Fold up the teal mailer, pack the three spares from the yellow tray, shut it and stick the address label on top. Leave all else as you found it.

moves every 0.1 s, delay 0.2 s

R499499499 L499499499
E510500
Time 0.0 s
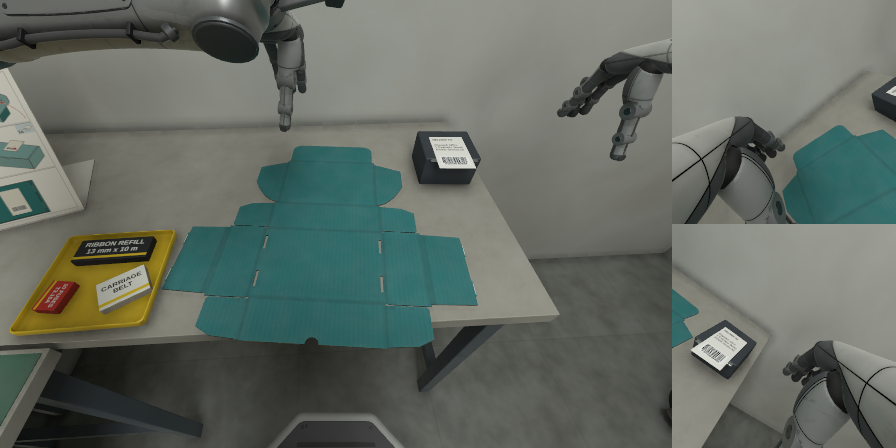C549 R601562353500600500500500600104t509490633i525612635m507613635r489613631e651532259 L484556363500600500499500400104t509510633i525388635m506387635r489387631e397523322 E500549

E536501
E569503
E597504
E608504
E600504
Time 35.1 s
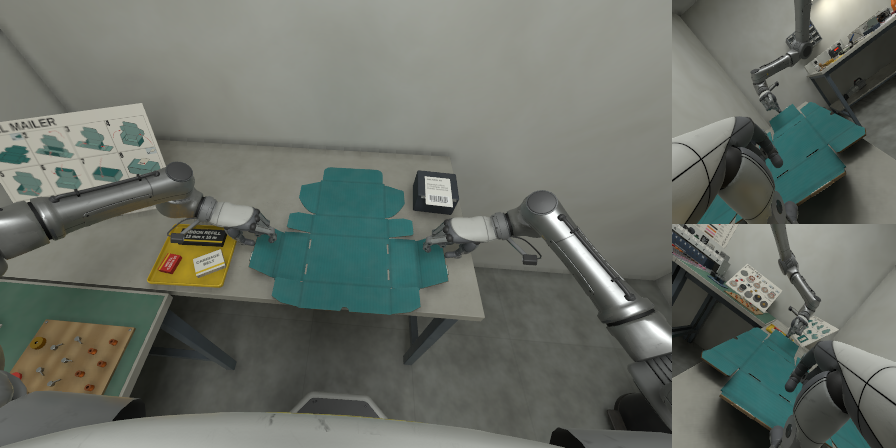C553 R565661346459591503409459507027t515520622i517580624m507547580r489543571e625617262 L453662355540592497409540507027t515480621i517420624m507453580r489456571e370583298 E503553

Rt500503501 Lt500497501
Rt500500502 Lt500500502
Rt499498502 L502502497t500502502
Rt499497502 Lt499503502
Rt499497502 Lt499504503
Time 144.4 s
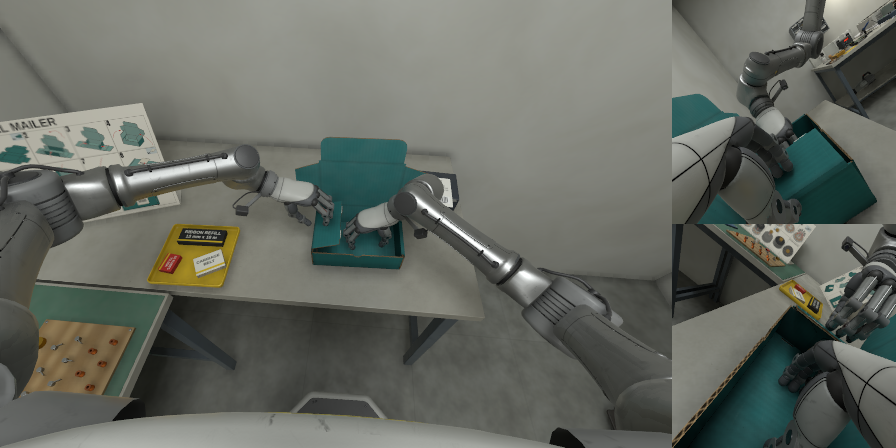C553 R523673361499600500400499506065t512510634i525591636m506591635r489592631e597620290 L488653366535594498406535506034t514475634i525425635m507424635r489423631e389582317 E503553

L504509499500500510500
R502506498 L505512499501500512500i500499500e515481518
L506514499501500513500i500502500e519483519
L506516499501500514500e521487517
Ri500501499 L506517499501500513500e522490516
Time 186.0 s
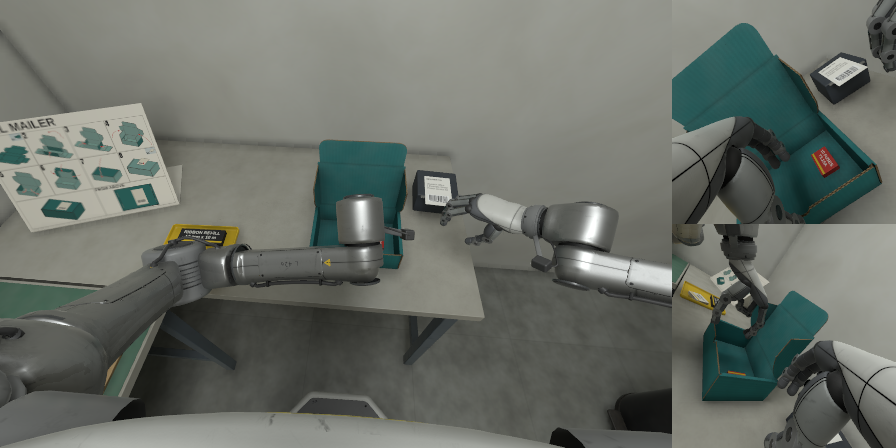C554 R573640348475594523431466564054t513516634i525586635m507586635r489586632e652566258 L517645349500600500492500400065t512490634i526408636m507409636r489456571e429618310 E503553

L455502497e458498490
L447502497e450495486
L444502496e447493482
L443503496e446490478
L442503496e447487475
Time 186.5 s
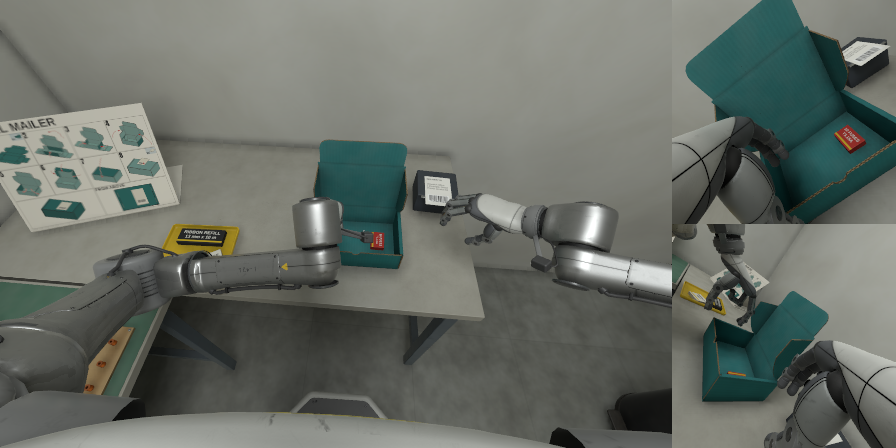C554 R573639348475594523431466564054t513516634i525586635m507586635r489586632e652566258 L496646348500600500492500400072t511493634i526405636m507405636r489456571e412617305 E503553

L441501496500498500500e449484473
L441500497500494500500e454483473
L442499498500491501500e459483473
L442497499500488501500e464482473
L441496499500486500500e467481472
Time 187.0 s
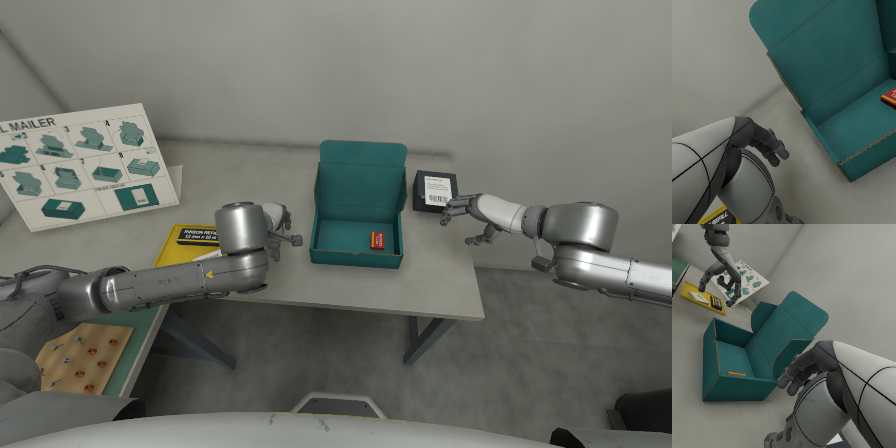C554 R573639348475594523431466564054t513516634i525586635m507586635r489586632e652566258 L465647347500600500498500400072t511493634i526405636m507405636r489456571e384610291 E503553

L442495499500485500500e470480473
L442495499500484501500e473479475
L442495499500484501500e476477476
L444498499500484501500e479478477
L456511499500488501500
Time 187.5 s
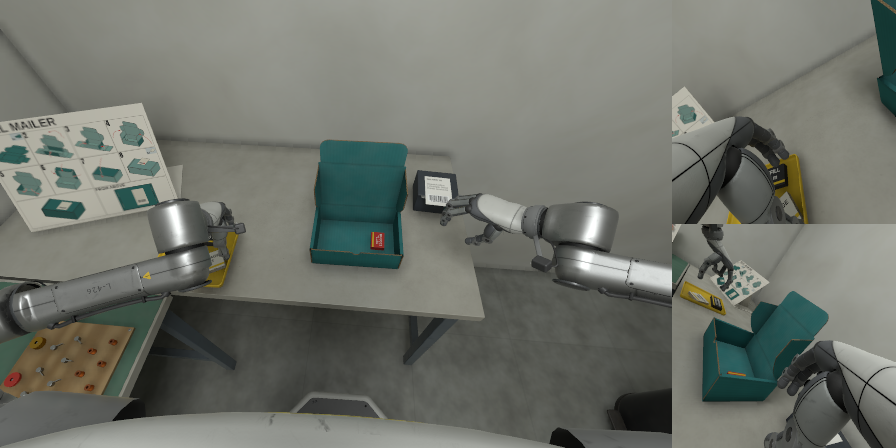C553 R573639348475594523431466564054t513516634i525586635m507586635r489586632e652566258 L433645347500600500525500403072t511493634i526405636m507405636r489456571e365599275 E503553

L470523500500492500500
L485526500500495500500
L496523499
L500513499
L500504499
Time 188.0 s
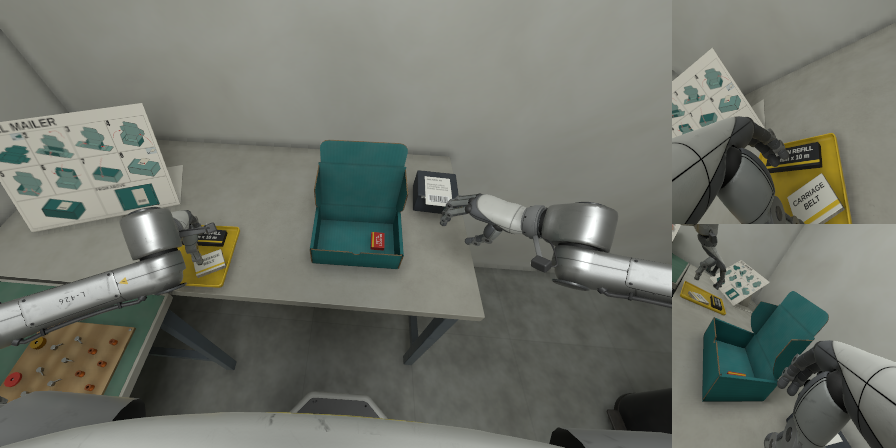C553 R573640348475594523431466564054t513516634i525586635m507586635r489586632e652566258 L415654347501600499541499409072t511493634i526405636m507405636r489456571e359594265 E503553

hold
hold
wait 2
L501499499
L501498499
hold
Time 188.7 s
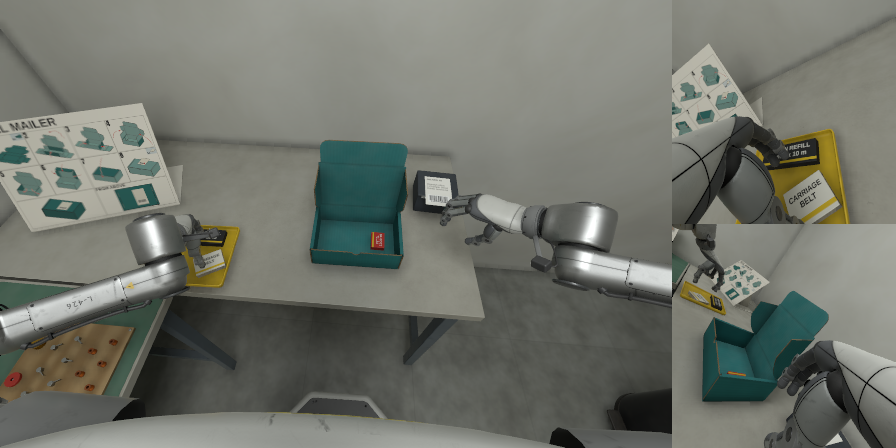C553 R573640348475594523431466564054t513516634i525586635m507586635r489586632e652566258 L415657347500600500541500409072t511493634i526405636m507405636r489456571e360597264 E503553

L500499499
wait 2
L500510499
L500521498
L501524498501499500500
L500522499e507512499
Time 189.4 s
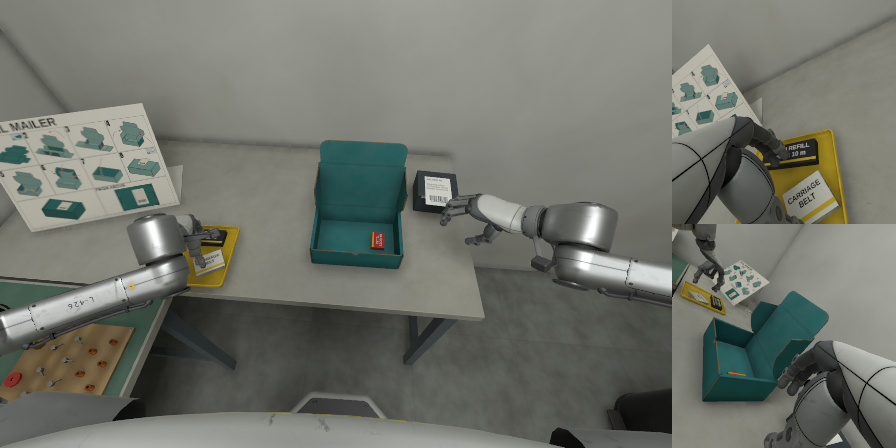C553 R573640348475594523431466564054t513516634i525586635m507586635r489586632e652566258 L416658347500600500541500409072t511493634i526405636m507405636r489456571e360598264 E503553

L500519499e505508500
L500515499e505507500
L500513498
L500510498
L500505499
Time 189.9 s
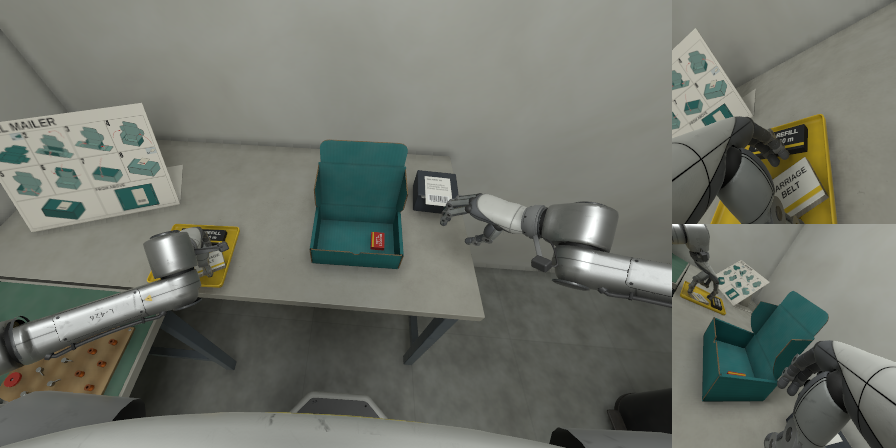C553 R573639348475594523431466564054t513516634i525586635m507586635r489586632e652566258 L416670347500600500542500409072t511493634i526405636m507405636r489456571e363603262 E503553

hold
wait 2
Lt501497500i500503500m500503500
Lt501495500i500504500m500505500
Li500504500m500505500
Lt501496500i500504500m500505500
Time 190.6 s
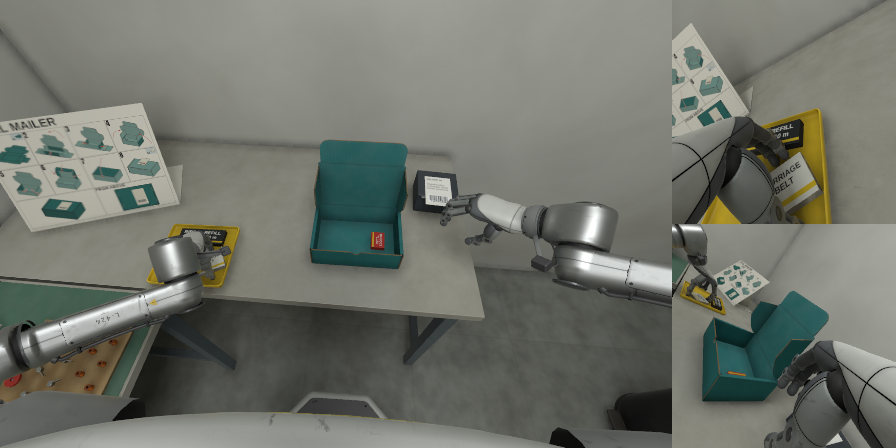C553 R573640348475594523431466564054t513516634i525586635m507586635r489586632e652566258 L416673347500600500542500409071t511493634i526405636m507406636r489456571e364605262 E503553

Lt501496500i500505500m500506500
Lt501496500i500505500m500506500
Lt501496500i500505500m500506500
Lt501496500i500505500m500506499
Lt500501500i500505500m500501499
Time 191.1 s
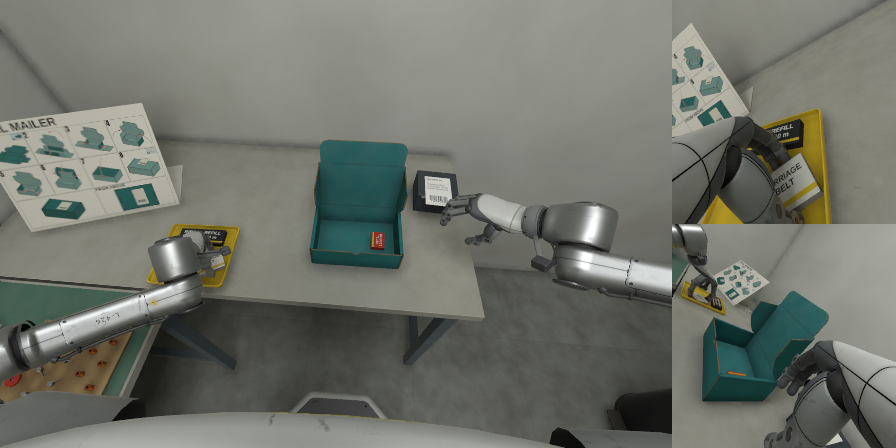C553 R573639348475594523431466564054t513516634i525586635m507586635r489586632e652566258 L416672347500600500542500409056t513486634i526413636m507414636r489456571e364605262 E503553

Li500506500
Lt500496500i500501500m500503500
Lt501490499i499501499m500505499r500500497
Lt501489499
Lt501491499i499503499r500500497
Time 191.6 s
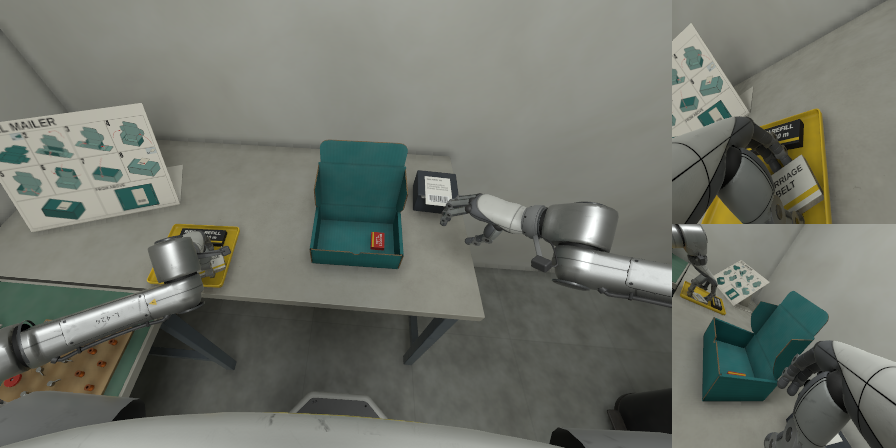C553 R573639348475594523431466564054t513516634i525586635m507586635r489586632e652566258 L416672347500600500542500409054t512487634i526418636m507417635r489456571e364605262 E503553

Lt500492499i500504500m500505499r500500497
Lt500492499r500500497
Lt500492500r500500497
L499494499t500492500r500499497
L499485499
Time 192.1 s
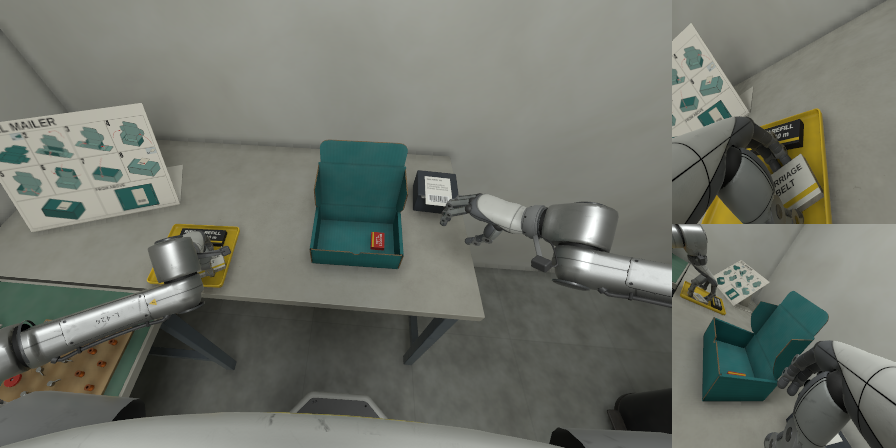C553 R573639348475594523431466564054t513516634i525586635m507586635r489586632e652566258 L416673347500600500542500409052t513485634i526417635m507417635r489456566e364605262 E503553

L500473499
L501460499t500492499r500499498e491482509
L511456499500502501500e493482515
L528461499499508501500
L544472500499513500500
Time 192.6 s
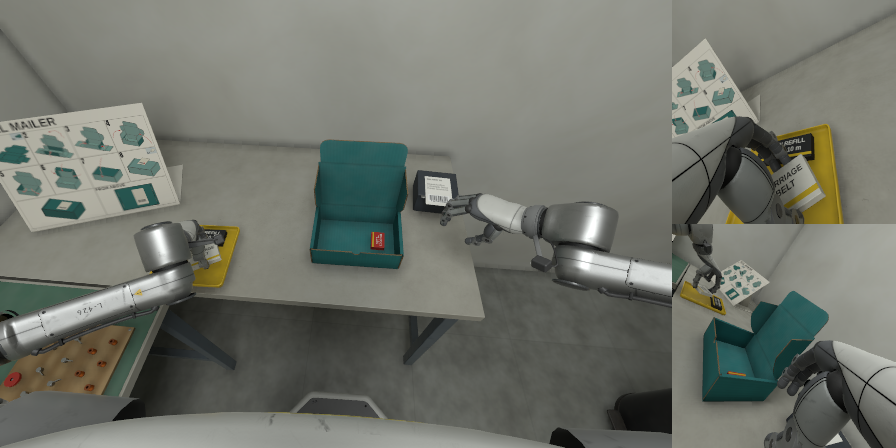C553 R573639348475594523431466564054t513516634i525586635m507586635r489586632e652566258 L416659347500600501542501409052t513485634i526417635m507417635r489455562e361600263 E503553

L555486499500515500500
L559495499500517500500e525519529
L560497499500517499500e527517531
L557497499500517499500e528515530
L553497498500516500500e528513528
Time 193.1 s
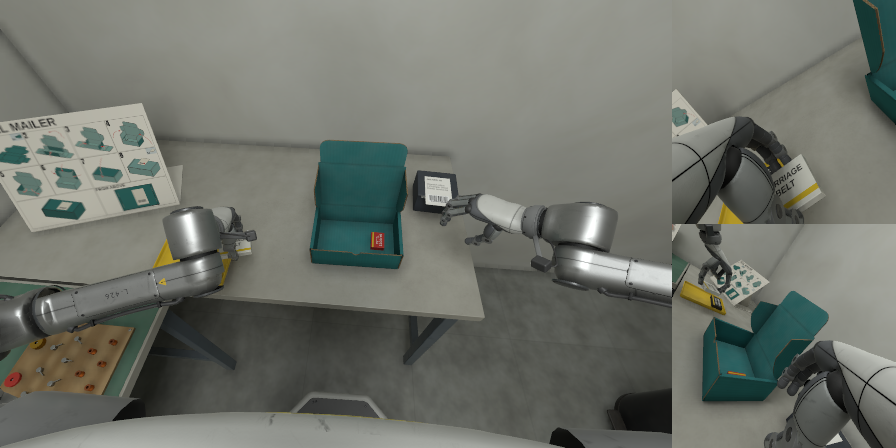C553 R573640348475594523431466564054t513516634i525586635m507586635r489586632e652566258 L443649347499600500517501401052t513485634i526417635m507418635r489454562e368603276 E503553

L545498498500513499500e525510523
L533498499499509499500
L519498499499506499500
L507499499
hold
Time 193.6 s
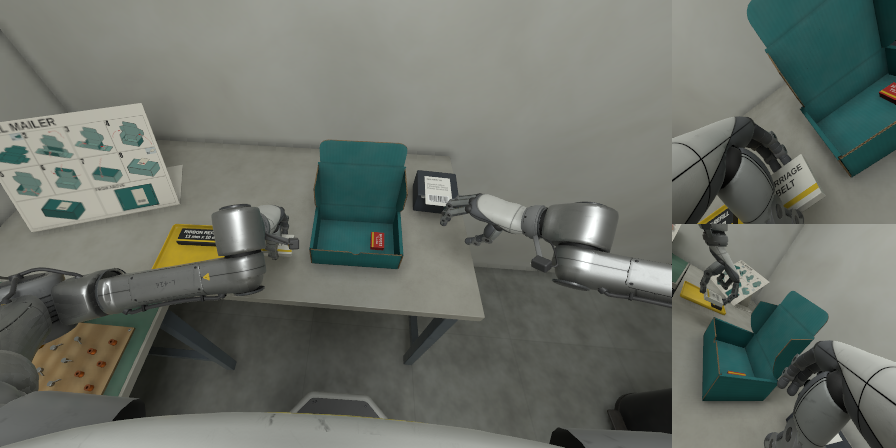C554 R573640348475594523431466564054t513516634i525586635m507586635r489586632e652566258 L467648346499600500493500400052t513485634i526417635m507417635r489454562e382610290 E503553

hold
L499499499
hold
L508500500
L522501501
L538501502
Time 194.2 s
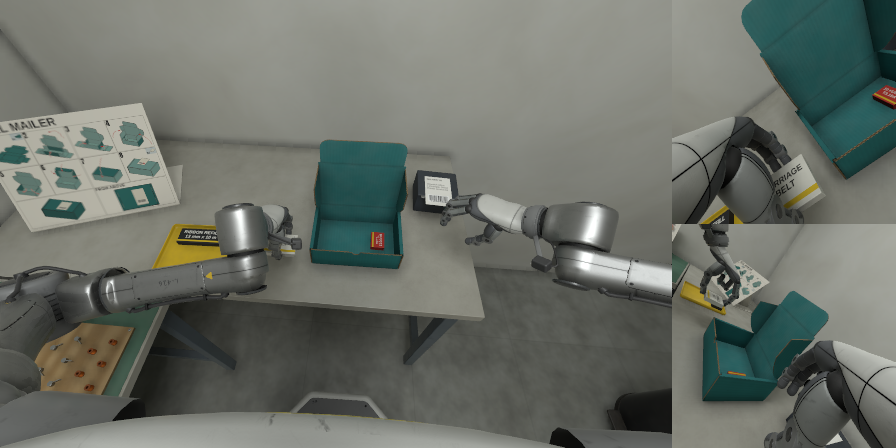C554 R573639348475594523431466564054t513516634i525586635m507586635r489586632e652566258 L468648346500600500492500400052t513485634i526417635m507418635r489454562e383610291 E503553

L551502503e549515525
L559502505e556513527
L562502505501500500500e559511525
L554503515e553504523
L540503533e542494523
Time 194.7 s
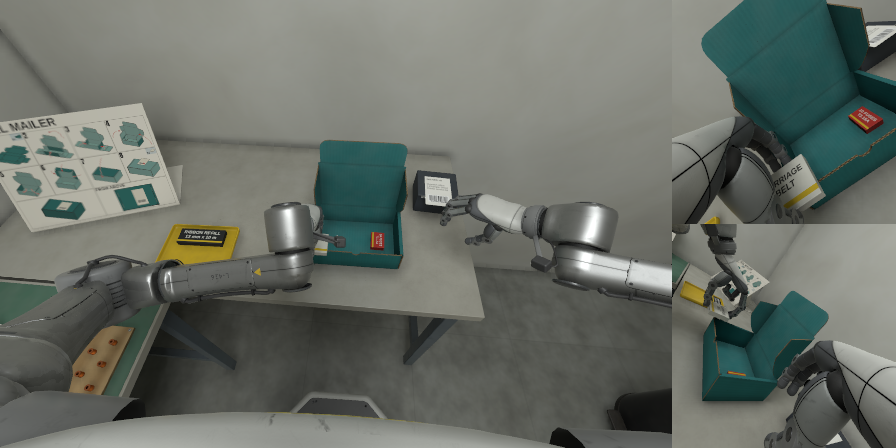C554 R573640348475594523431466564054t513516634i525586635m507586635r489586632e652566258 L491650348500600500492499400052t513485634i526417635m507418635r489454562e404617301 E503553

L525511539e528492517
L512522533
L503531520
L499534507
L497532500
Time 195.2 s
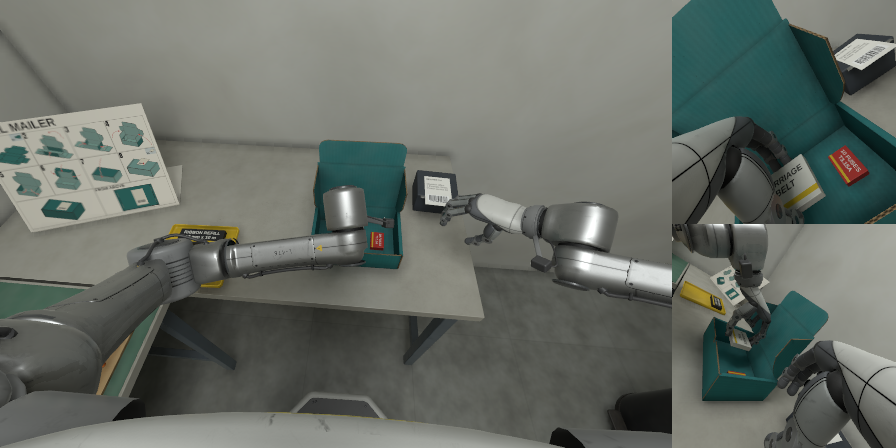C554 R572640348475594523431466564054t513516634i525586635m507586635r489586632e651566258 L511656363499600499492499400052t513485634i526417635m507418635r489454562e425616310 E503553

L497525499
L497518500e500503497
L498513500
L498508499
hold
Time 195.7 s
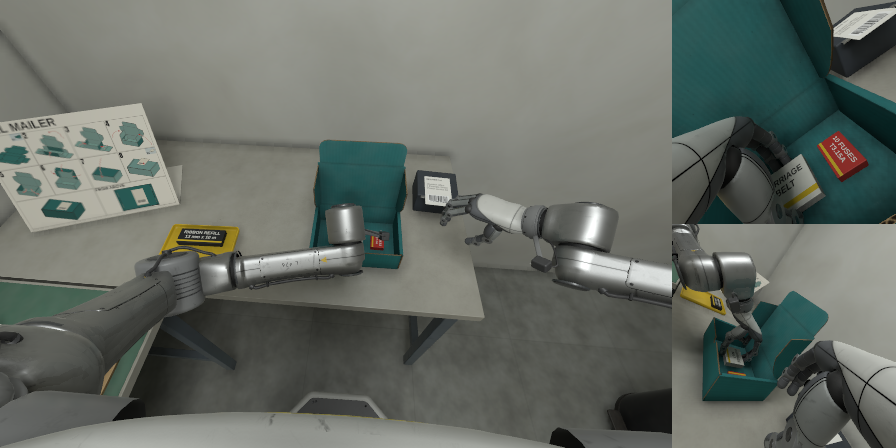C554 R573639348475594523431466564054t513516634i525586635m507586635r489586632e652566258 L511671365500600500492500400052t513485634i526417635m507418635r489454562e426620307 E503553

hold
Lt500496500i500501500m500502500
Lt500501500i500501500m500501500
Li500499500m500499500
Lt500501500
L499500499i500498500m500499500
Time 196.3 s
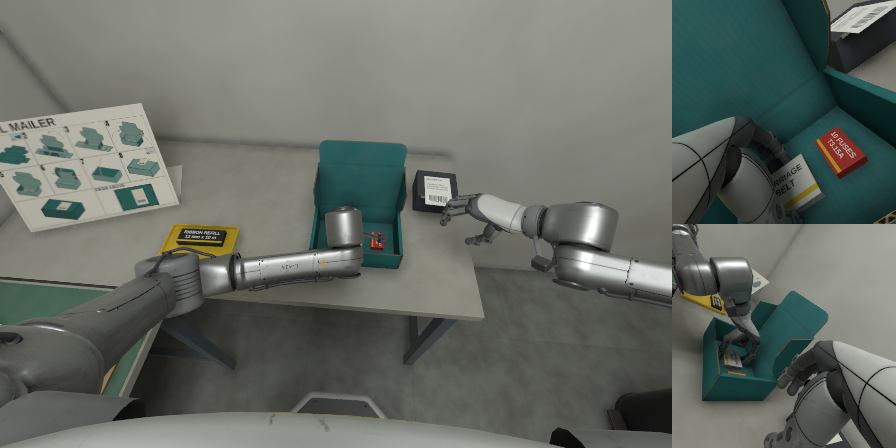C554 R573640348475594523431466564054t513516634i525586635m507586635r489586632e652566258 L511673365500600500492500400053t512487634i526417636m507417635r489454562e426621306 E503553

Lt500501500m500499500
Lt499505500i500494500m500494500
Lt499507500i500490500m500488500r500501505
Lt499505500i500492500m500487500r500502507
Lt500501500m499490500r500502507
Lr500501505
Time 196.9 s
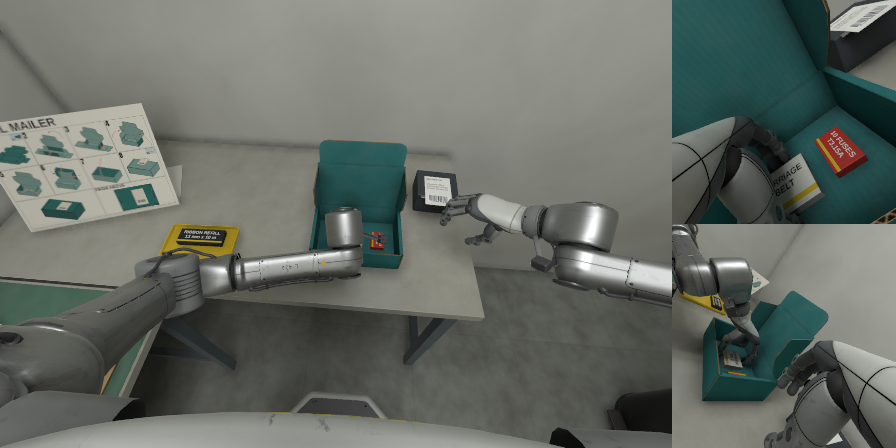C554 R573639348475594523431466564054t513516634i525586635m507586635r489586632e652566258 L511673365500600500492500400068t512492634i526408636m507408635r489455564e426621306 E503553

hold
Lm500500499
Lm500501500r500500501
Lm500503500
L499498499m500504501
L499497499
L499496499
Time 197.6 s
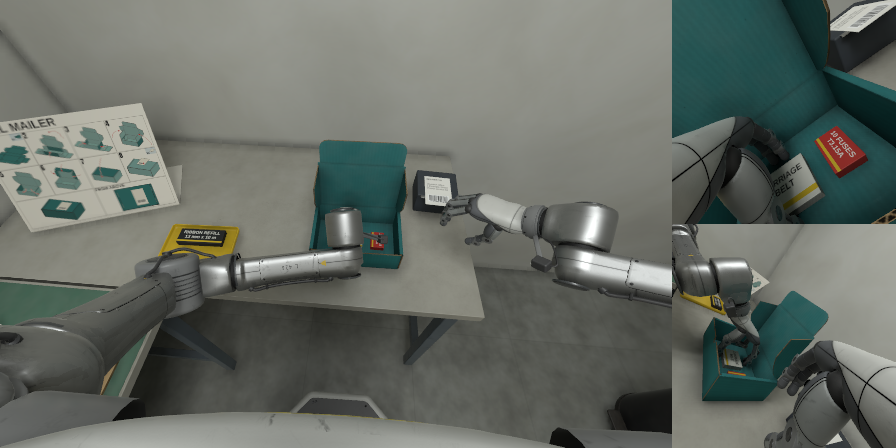C554 R573639348475594523431466564054t513516634i525586635m507586635r489586632e652566258 L511673365500600500492500400072t512492634i526406636m506403635r489457571e426621306 E503553

L499490499
L499480499
L499469499
L499459498e498487513
L497457489e495488511
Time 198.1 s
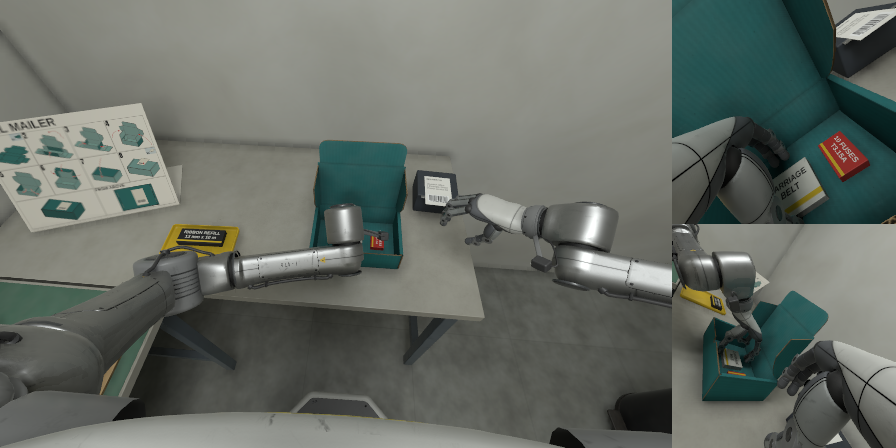C554 R573640348475594523431466564054t513516634i525586635m507586635r489586632e652566258 L511669365500600500492500400070t512492634i526406636m506406636r489457571e426620307 E503553

L492463475e492495503
L490471466e491501497
L489480465e492504494
L492489473e495503495
L496496487e499501498
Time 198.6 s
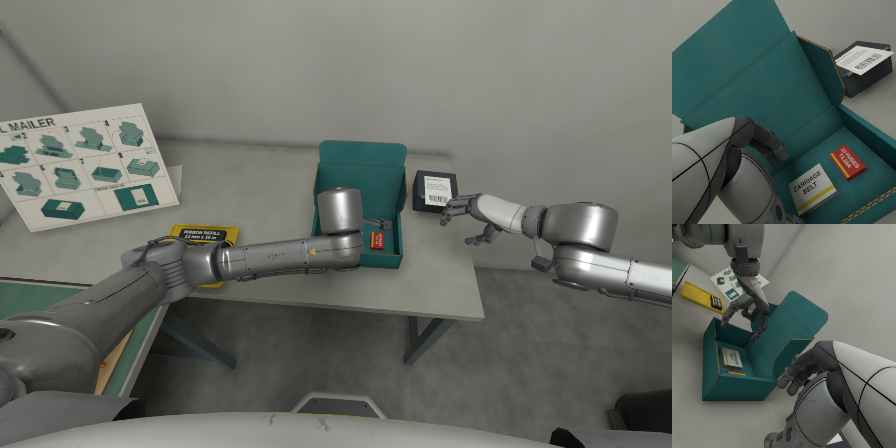C554 R572640348475594523431466564054t513516634i525586635m507586635r489586632e652566258 L509649356500600501492501400070t512492634i526406636m506406636r489457571e421617309 E503553

L499499497e502500500
hold
hold
hold
hold
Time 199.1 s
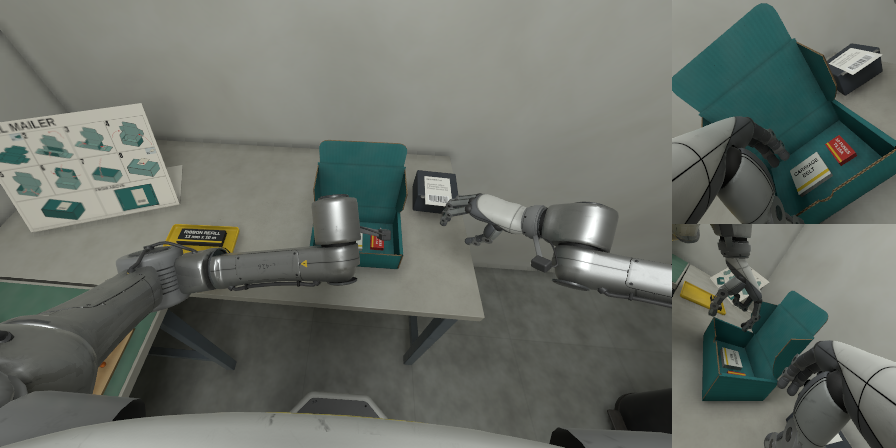C554 R573640348475594523431466564054t513516634i525586635m507586635r489586632e652566258 L507646350500600500492500400070t512492634i526406636m506406636r489457571e420618307 E503553

L498499498
hold
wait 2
L484500498t500497500i500503500m501504500
L468501497t500499500i500501500m501501500
L455501496t500494500i500503500m500503499r500500498e458495486
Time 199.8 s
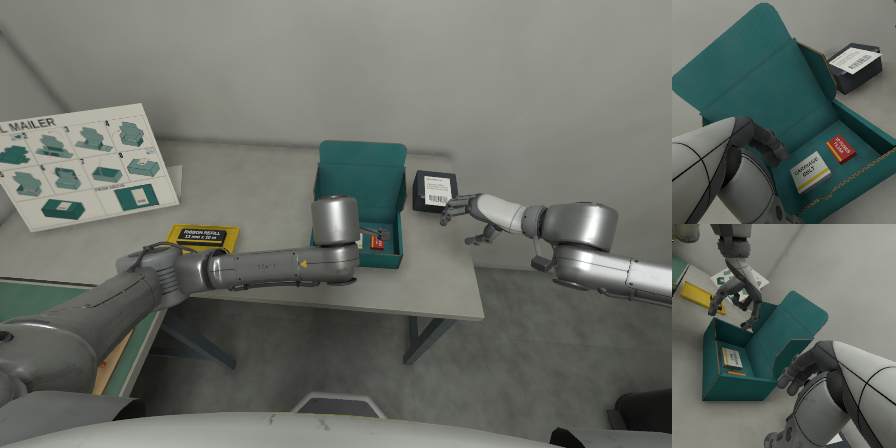C554 R573640348475594523431466564054t513516634i525586635m507586635r489586632e652566258 L507646349500600500492500400070t512492634i526406636m506406636r489457571e420618307 E503553

L446501495t500498500m500502500r500499500e450491482
L442502495i500501500r500500501e446488477
L440502496t500495500i499504500m500504500r500500499e446484473
L440501499t500499500i500501500m500501500r500501500e447479472
L440500503t500494500i500503500m500503500r500500499e450474472
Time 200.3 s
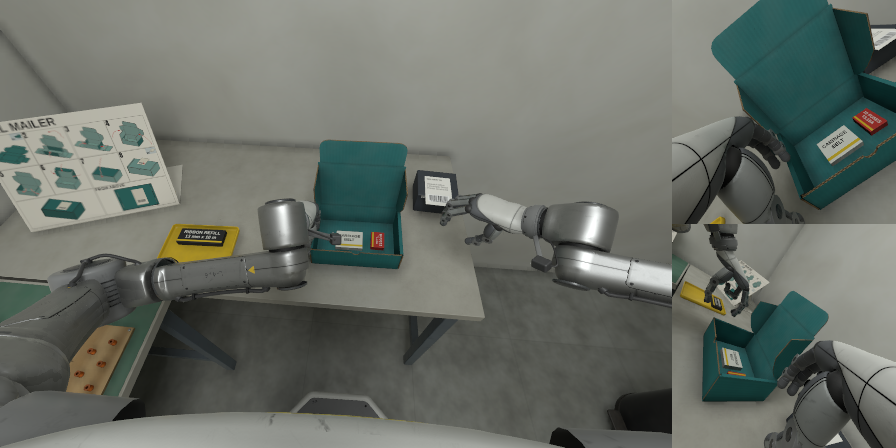C554 R573639348475594523431466564054t513516634i525586635m507586635r489586632e652566258 L482647348500600501492501400063t512488634i526409636m507410636r489456571e396614298 E503553

L441499508499499500500t500502500i500499500m500499500r500500501e455470474
L442497512e460467477
L442496515e464465479
L443496517e469465480
L443496517501499500500e474465482
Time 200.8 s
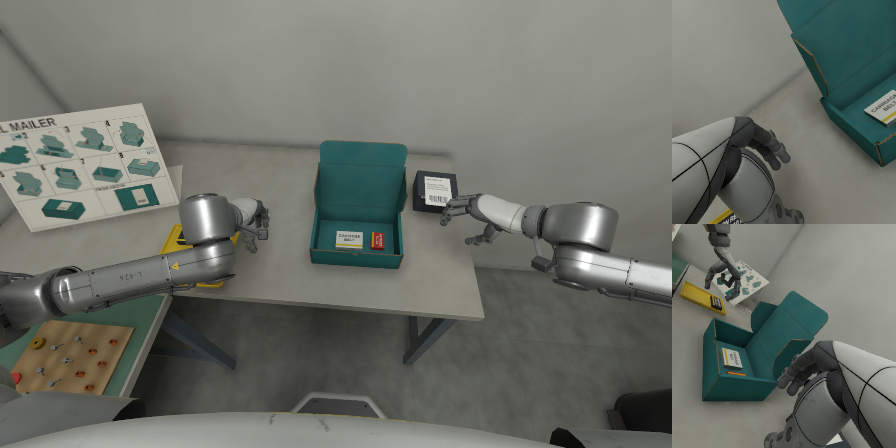C553 R573640348475594523431466564054t513516634i525586635m507586635r489586632e652566258 L450647351500600499492499400059t513486634i525411636m507411635r489457571e370600283 E503553

L443495517
L444495517500499500500
L446497517
L456510514501499501500
L469522509501499501500
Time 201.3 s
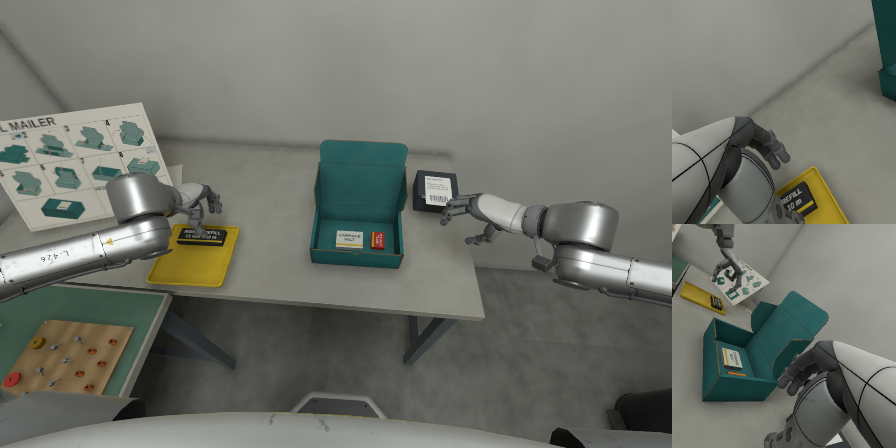C553 R573639348475594523431466564054t513516634i525586635m507586635r489586632e652566258 L419645361500600499493499400060t512487634i525411636m507411635r489457571e355580273 E503553

L484527504
L496524500
L501513499
L501503499
hold
